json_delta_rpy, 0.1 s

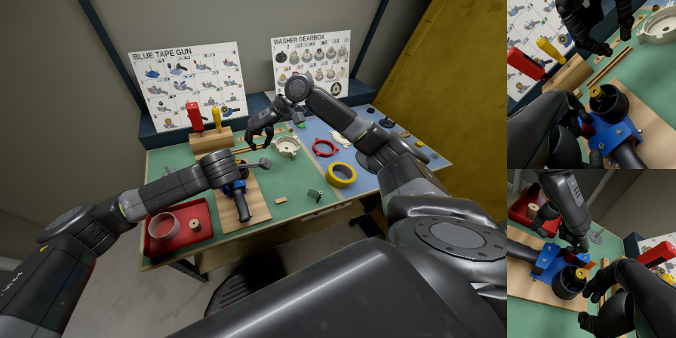R 469 -219 157, 0 0 -100, 33 94 0, 19, tips 15 29 124, 23 63 125, 6 63 125, -10 40 66, -21 39 59. L 407 -93 106, 4 -1 -100, -98 22 -4, 27, tips 16 -18 106, 16 -76 108, 6 -44 74, -10 -40 66, -22 -39 59. Base. Head -22 51. Camera 67 -33 577, 58 -24 -78, -38 -93 0

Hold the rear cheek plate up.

{"right": {"grip": 0.17, "thumb": {"thumb_x": -0.9, "thumb_y": -5.3, "thumb_z": 0.8}, "index": {"index_x": 1.0, "index_y": 2.6, "index_z": 1.0}, "middle": {"middle_x": 1.0, "middle_y": 1.8, "middle_z": 1.0}, "ring": {"ring_x": -1.0, "ring_y": 0.0, "ring_z": 2.0}, "little": {"little_x": 0.0, "little_y": 0.0, "little_z": 2.0}}, "left": {"position": {"x": -0.2, "y": 0.1, "z": -1.0}}}
